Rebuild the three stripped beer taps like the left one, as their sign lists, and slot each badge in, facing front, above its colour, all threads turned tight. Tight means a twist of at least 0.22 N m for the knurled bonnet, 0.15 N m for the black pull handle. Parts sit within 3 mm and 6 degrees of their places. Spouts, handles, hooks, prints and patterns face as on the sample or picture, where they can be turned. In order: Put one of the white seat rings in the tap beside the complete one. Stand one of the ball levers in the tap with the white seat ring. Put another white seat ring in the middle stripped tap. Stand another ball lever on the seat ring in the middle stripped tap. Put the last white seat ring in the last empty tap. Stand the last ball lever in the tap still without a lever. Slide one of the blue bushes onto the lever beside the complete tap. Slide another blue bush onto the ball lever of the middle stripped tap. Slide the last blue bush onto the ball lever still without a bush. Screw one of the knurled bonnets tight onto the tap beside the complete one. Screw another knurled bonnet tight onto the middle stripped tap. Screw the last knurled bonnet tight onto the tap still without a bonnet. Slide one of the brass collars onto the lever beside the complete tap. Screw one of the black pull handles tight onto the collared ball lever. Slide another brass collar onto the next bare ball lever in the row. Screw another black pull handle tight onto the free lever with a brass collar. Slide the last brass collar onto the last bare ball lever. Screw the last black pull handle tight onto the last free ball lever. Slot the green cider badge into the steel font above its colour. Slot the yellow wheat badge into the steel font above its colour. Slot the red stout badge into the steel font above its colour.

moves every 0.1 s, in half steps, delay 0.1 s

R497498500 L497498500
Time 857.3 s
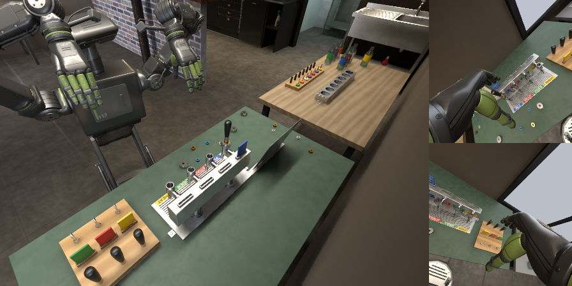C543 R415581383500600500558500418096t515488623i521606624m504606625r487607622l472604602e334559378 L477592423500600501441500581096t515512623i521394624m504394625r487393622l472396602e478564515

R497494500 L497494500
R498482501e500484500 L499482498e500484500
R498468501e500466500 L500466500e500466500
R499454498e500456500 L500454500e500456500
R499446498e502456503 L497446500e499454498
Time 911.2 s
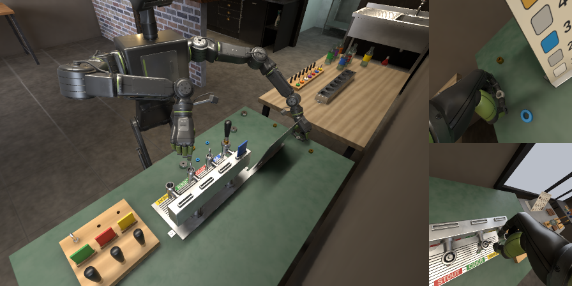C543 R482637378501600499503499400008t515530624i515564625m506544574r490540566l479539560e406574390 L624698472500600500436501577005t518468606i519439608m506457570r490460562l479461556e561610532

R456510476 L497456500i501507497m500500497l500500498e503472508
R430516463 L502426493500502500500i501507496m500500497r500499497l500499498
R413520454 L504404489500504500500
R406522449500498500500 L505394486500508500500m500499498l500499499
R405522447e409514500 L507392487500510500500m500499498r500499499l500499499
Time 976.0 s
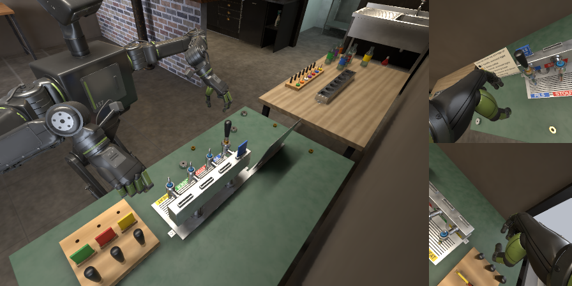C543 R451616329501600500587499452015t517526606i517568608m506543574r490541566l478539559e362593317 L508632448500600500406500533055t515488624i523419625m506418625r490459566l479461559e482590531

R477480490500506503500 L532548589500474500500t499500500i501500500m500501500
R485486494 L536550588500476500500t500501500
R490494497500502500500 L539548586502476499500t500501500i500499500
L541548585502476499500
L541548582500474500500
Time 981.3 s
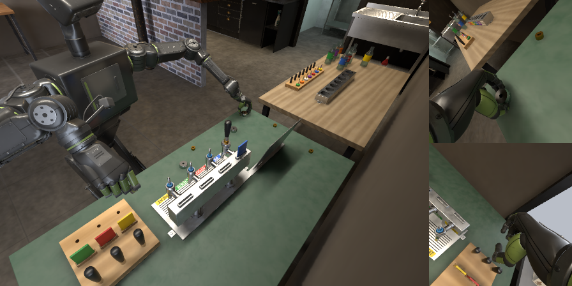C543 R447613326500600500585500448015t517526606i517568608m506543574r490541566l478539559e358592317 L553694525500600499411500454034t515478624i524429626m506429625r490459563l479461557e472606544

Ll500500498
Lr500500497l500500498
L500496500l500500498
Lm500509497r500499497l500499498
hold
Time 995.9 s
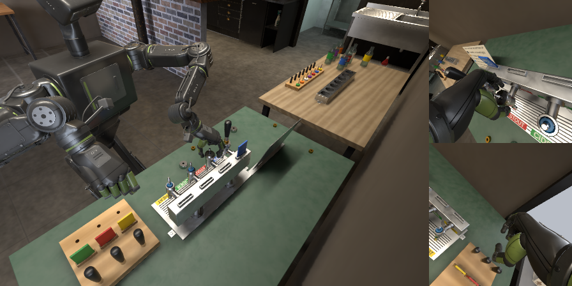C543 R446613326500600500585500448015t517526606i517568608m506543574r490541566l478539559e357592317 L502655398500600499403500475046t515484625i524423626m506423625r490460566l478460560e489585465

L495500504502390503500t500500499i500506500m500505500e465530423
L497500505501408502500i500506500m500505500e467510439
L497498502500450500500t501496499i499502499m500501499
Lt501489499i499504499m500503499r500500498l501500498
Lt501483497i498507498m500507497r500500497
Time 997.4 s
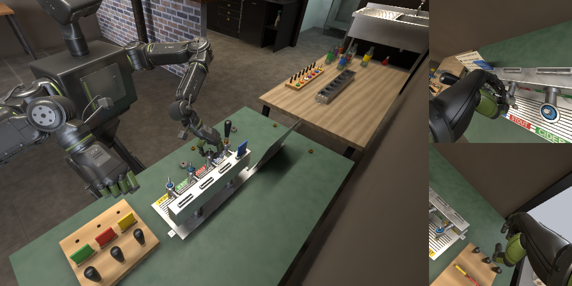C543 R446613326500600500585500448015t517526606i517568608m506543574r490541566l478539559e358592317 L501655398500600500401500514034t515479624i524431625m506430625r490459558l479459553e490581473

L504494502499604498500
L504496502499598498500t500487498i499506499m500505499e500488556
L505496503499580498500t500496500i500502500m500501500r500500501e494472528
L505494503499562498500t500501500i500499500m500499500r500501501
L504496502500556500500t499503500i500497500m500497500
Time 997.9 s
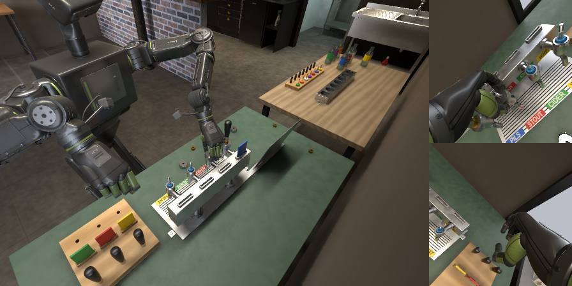C543 R446613326500600500585500448015t517526606i517568608m506543574r490541566l478539559e358592317 L501655398500600501452499588035t516479625i524430626m506429625r490458556l478458551e491577490

L504496502498542501500t499505500i500494500m500495500r500500501l500500501
L502498503498498501500t499506500i499493500m500494500r500501502l500501501e504514505
L501498504500460500500r499499505l500502505e503512498
L498498501500446500500t500501500r500501504l500501503e505524493
L498498501500436500500t500499500m500499500e506532485
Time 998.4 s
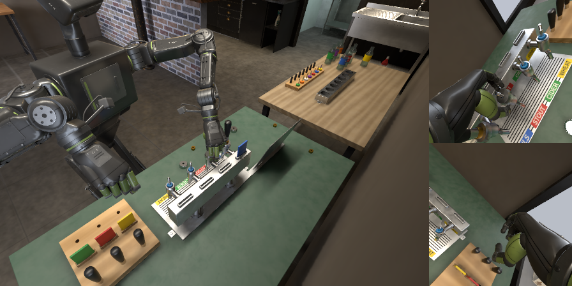C543 R447613326500600500585500448015t517526606i517568608m506543574r490541566l478539559e358592317 L501655399500600501465499594049t515486625i524422626m506423625r490459559l478460553e492580493

L498498501498420501500r500500502l500500502
L500498500497408500500r500500502
L498498501500398500500e493498417
L496498501501392502500r500500502l500500502
L496498501500390500500r500500502
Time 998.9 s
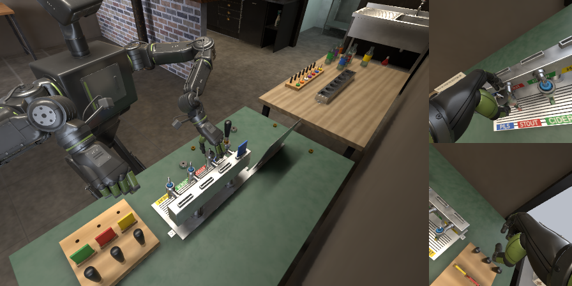C543 R446613326500600500585500448015t517526606i517568608m506543574r490541566l478539559e358592317 L501655398499600500409500542049t515485625i523422626m506422625r490460564l478460557e492584482

L497502502501388502500t500494500i500506500m500505500r500500502l501501502e476514402
L498500504501388502500
L497500505501388502500t500494500i500506500m500505500
L495500504502390503500t500500499i500506500m500505500e465528420
L495500504502406503500i500506500m500505500
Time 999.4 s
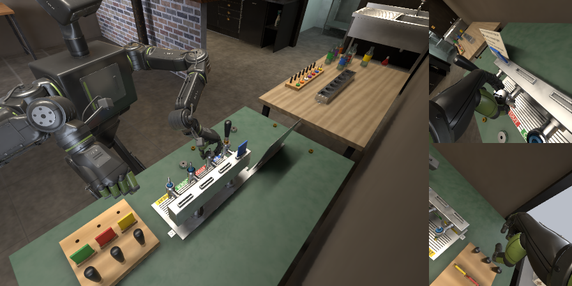C543 R446613326500600500585500448015t517526606i517568608m506543574r490541566l478539559e358592317 L502655398500600499418500443039t515481625i523427626m506427625r490460566l479461559e486589458

L497498502500484500500t500498500i500501500m500501500e491496482
L498498501499566498500t501491499i499504499m500503499r500500499l500500499
L500498503499604498500t501485498i499507498m500506498r500500497l500500497
L500496503499612498500t501485497i499508498m500507497l501500497e527468570
L501496502499612498500t501483496i499508498m500507497r500500497
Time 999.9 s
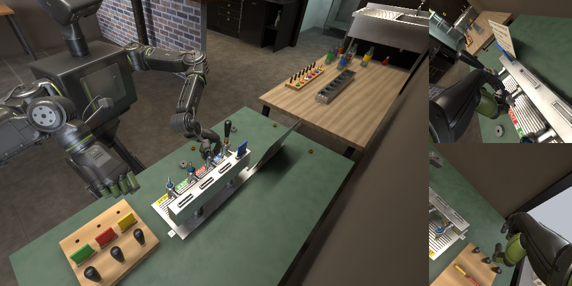C543 R446613326500600500585500448015t517526606i517568608m506543574r490541566l478539559e358592317 L502655398500600500415500447035t515479624i524430626m506429625r490460565l479461558e486587458

L501496502500612500500t500483496i499508498m500507498r500500497l501499497
L502496503499610498500e520488594
L504496502499610498500r500500497l500500498
L504494502499602498500r500500497l500500498e509498582
L505494503499596498500
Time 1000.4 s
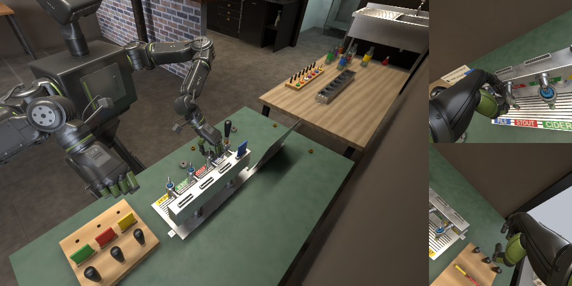C543 R446613326500600500585500448015t517526606i517568608m506543574r490541566l478539559e357592317 L501656398499600501412499547034t516479624i524431625m506430625r491460560l479460554e492583482

L505496503499584498500t499492499i500503499m500503499r500499500e499490544
L505496503497572500500t499500500i499500500m500499500r500500502l500500501
L504494502498562501500t499502500i500498500m500497500
L504496502498554501500t499504500i500496500m500496500
L502496503497514500500t499506500i500492500m500493500r500500502l500500502
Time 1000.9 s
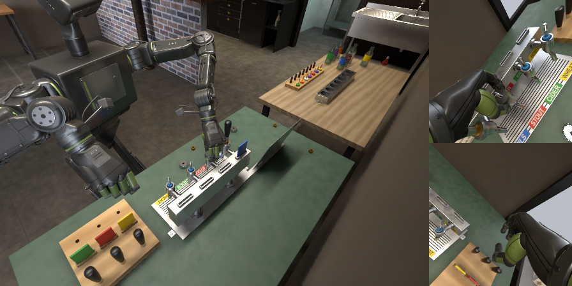C543 R446613326500600500585500448015t517526606i517568608m506543574r490541566l478539559e357592317 L501655398500600501468499595037t517481625i524429626m506428625r491460560l479460554e492582493

L501498504499468498500t499505500r499500503l501501502e499496496
L497496502500444500500t499501500i500496500r499499503l501501503
L497496500498436501500r500499503
L497498500498422501500r500500502l500500502
L498500501500410500500r500500502
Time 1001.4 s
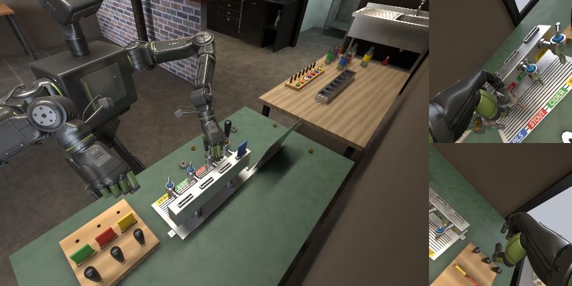C543 R446613326500600500585500448015t517526606i517568608m506543574r490541566l478539559e358592317 L501655398500600500446500584049t515486625i524421625m506422625r490460564l479461557e492582492

L500498500500402500500l500500502e495500425
L498498501500394500500
L497500502501390502500e483506404
L495500504501390502500t500496500i500504500m500504500
L495500504501388502500t500495500i500505500m500505500e473520407
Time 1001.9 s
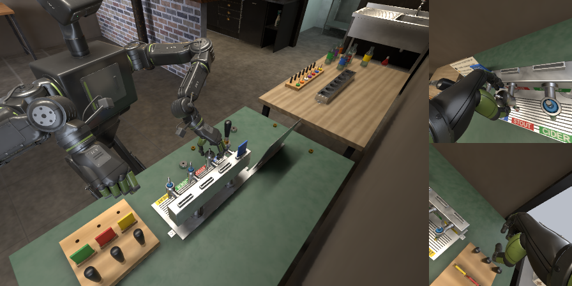C543 R446613326500600500585500448015t517526606i517568608m506543574r490541566l478539559e358592317 L502655398500600500400500507049t515485625i524421625m506421625r490460566l479461559e490583472

L495502504501388502500t500495500i500505500m500505500
L495500504501388502500t500495500i500505500m500505500
L495500504502396503500t500501500i500505500m500505500e464520432
L497500502501466502500i500506500m500501500
L498496501499554498500t500496499i500502499m500501499e510468525
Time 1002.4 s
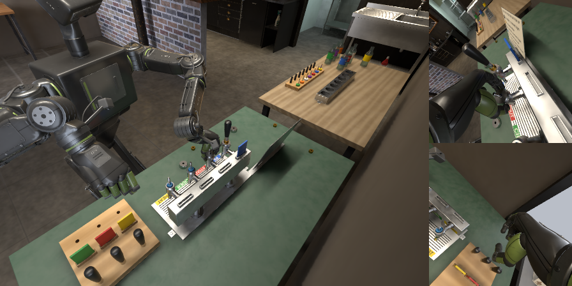C543 R446613326500600500585500448015t517526606i517568608m506543574r490541566l478539559e358592317 L502655398500600500444500417037t515480625i524428626m506428626r490460566l479461559e482589450

L500496503497600500500t501488498i499504499m500505498r500500498l500499499
L500496503497612500500t501482496i499507498m500508497r500500497l500500497
L500496503499612498500t501482496i499509498m500508498l501500497
L501496502500612497500t500482496r500500497l501500497
L502496503499612498500r500500497
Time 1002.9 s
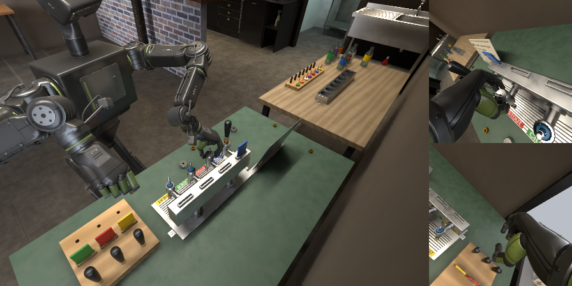C543 R446613326500600500585500448015t517526606i517568608m506543574r490541566l478539559e357592317 L501655398500600500402500482034t516478624i524430625m506429625r490460563l479461557e488582465

L502494503499612498500l500500498e517494596
L505494503499604498500r500500497l500500498
L505496503499598498500e506502572
L505496503499588498500t499490498i499504499m500504499r500500499e500490548
L505496503499572498500t499499500i500501500m500501500r500500501l500500501
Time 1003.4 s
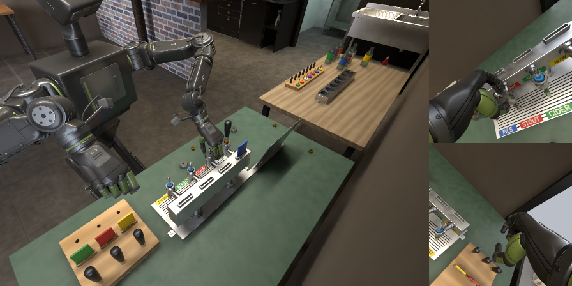C543 R446613326500600500585500448015t517526606i517568608m506543574r490541566l478539559e358592317 L501656398499600501432499573034t517479624i524431625m507430625r490460559l479461554e492581488

L505496503500562500500t499502500i500498500m500498500
L505496503498560501500t499503500i500496500m500496500r500500501
L504496502497544500500t498505500i500493500m500493500r500500502l500500502e502512509
L501496502497520500500t498505500i500493500r500500503
Lt499502500i500496500r500499503l501501502
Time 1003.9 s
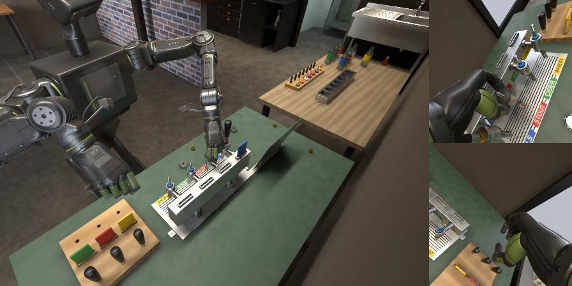C543 R447613326500600500585500448015t517526606i517568608m506543574r490541566l478539559e358592317 L502655398500600500482500598043t517483625i524426625m507425625r491460561l479461555e492581493

Lr500500503l500500502
Ll500500502
Lr499500502
Li499500500l500500502
Lr500500501
hold
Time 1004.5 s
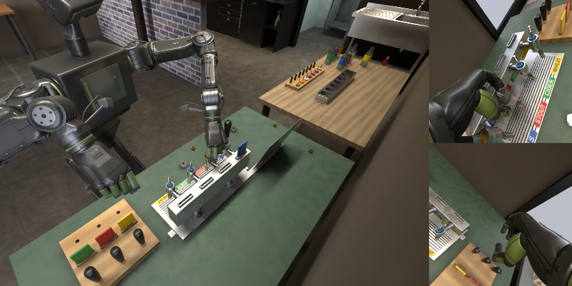C543 R446613326500600500585500448015t517526606i517568608m506543574r490541566l478539559e358592317 L502655398500600500484500599048t515485625i524422625m507422625r490460566l478461559e492582493

hold
L500500503500476500500e498488494
L498500504500450500500e499496493
L497496502500442500500e504520492
L498498501500436500500e507536489
L500498500498422501500
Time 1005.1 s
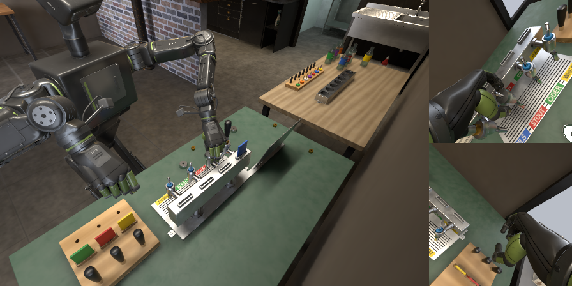C543 R446613326500600500585500448015t517526606i517568608m506543574r490541566l478539559e358592317 L501656398500600501456499590048t515485625i523422625m507422625r490460566l478461560e492582493

L500498500497408500500
L498498501500398500500e494498421
L496498501501392502500
L496498501501388502500
L495500504501390502500t500495500i500505500m500505500e476510402
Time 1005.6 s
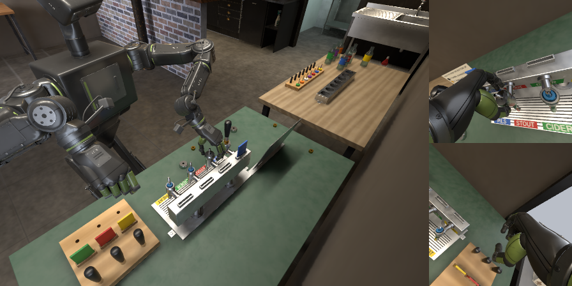C543 R446613326500600500585500448015t517526606i517568608m506543574r490541566l478539559e358592317 L502655398500600500403500524048t515485625i523422625m507422625r490460566l478461560e492586477

L497500505501390502500
L498498504501388502500t499495500i500505500m500505500
L495502504502390503500t499500500i500505500m500505500e465524416
L495500504504402502500t500501500i500505500m500505500e459494425
L497496502502474499500i500502500m499500500
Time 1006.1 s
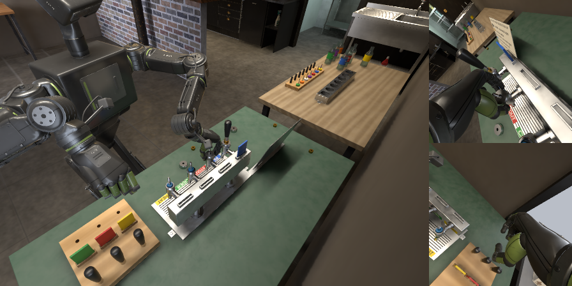C543 R446613326500600500585500448015t517526606i517568608m506543574r490541566l478539559e358592317 L502656398499600500431499428038t515481625i523428625m507428625r490460566l478461560e485591454

L498496501499560498500t501493499i500502500m499503499e511466527
L500496503497604500500t501486498i499505499m500506498r500500497l501499498
L500496503497612500500t501482496i499508498m500509497
L501496502499612498500r500500497l501499497
L503496500499612498500t499482496i499509498m500510497r500500497
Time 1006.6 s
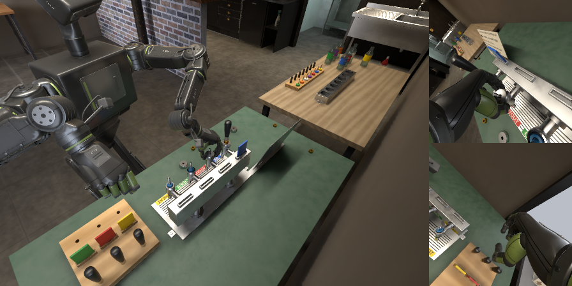C543 R446613326500600500585500448015t517526606i517568608m506543574r490541566l478539559e358592317 L501656398500600500407500464034t516479624i523430625m506429625r490460564l479460558e487583461

L504494502499612498500r500500497l500500498e522490597
L504494502499610498500m500509498r500500497l500500498
L504494505499604498500m500508498r500500497l500500498e510498584
L504494505499596498500
L505496503499586498500t499490498i500504499m500504498r500500499e500490548
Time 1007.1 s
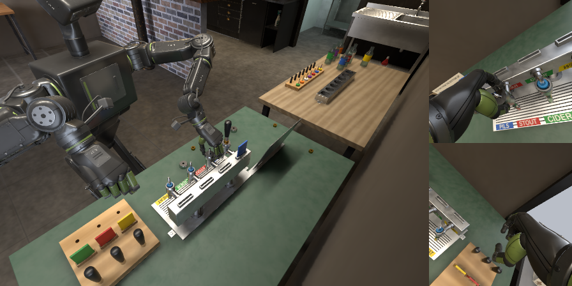C543 R446613326500600500585500448015t517526606i517568608m506543574r490541566l478539559e358592317 L501656398499600501421499561034t516479625i523431625m506430625r490460559l479460554e492581484

L505496503497572500500t499500500i500501500m500500499r500500501l500500501
L505494503497562500500t499502500i500498500m500498500
L505494503499558498500t499504500i499496500m500496500r500500501e501508512
L502496503499524498500t499506500i499492500m500492501r500500502l500500502
L500498503497478500500t499505500i500493500m500493500r500499503e500500497
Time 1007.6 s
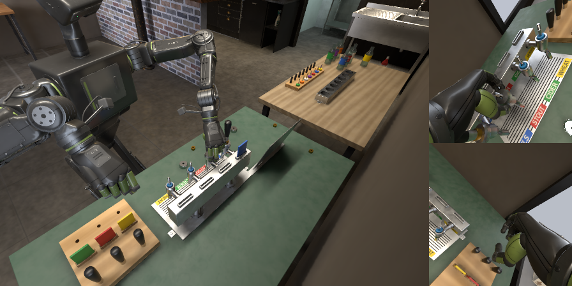C543 R446613326500600500585500448015t517526606i517568608m506543574r490541566l478539559e358592317 L501656398500600501476499597039t517482625i524428625m506428625r491460560l478460555e492581492

L497498502498452501500t499501500m500496500r500499503e503516498
L498498501500442500500r499499503l500500502e505524493
L500498503500428500500r499500502
L500496500499412498500r500500502l500500502
L498498501500402500500
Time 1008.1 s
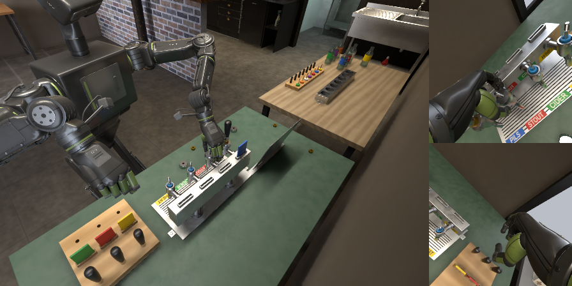C543 R446613326500600500585500448015t517526606i517568608m506543574r490541566l478539559e357592317 L501656398500600501438499578049t516486625i524421625m506422625r490459564l478460558e493583490

L496498501498394501500r500501501e491500413
L496500501500390500500r500501501l501501501
L497500502501390502500e478508400
L495500504501390502500t500495500i500505500m500505500
L495500504501390502500
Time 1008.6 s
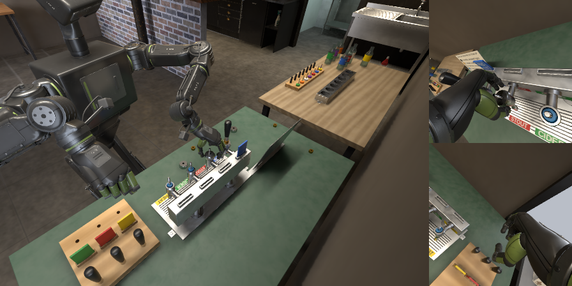C543 R446613326500600500585500448015t517526606i517568608m506543574r490541566l478539559e357592317 L502656398500600499400500491049t515485625i524421625m506422625r490460566l479461559e490585468

L495502504502388503500t500495500i500505500m500505500
L495500504502388503500t499495500i500505500m500505500e462522423
L497498502501440502500t499495500i500505500m500505500e474494454
L498496501499530498500t500500499i500505500m501500500
L500496503499590498500t501495498i500503499m500504498
